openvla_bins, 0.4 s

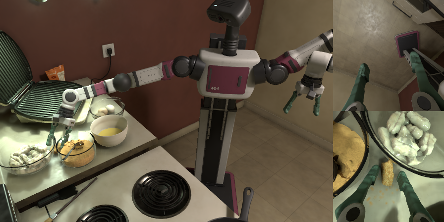R -469 141 1069, -27 96 -6, -94 -25 25, 46. L 539 0 1006, -1 84 54, -99 -8 11, 100. Camera 775, 1 -84 -54

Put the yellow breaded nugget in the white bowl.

127 133 127 128 128 128 118 128 128 128 128 128 128 255
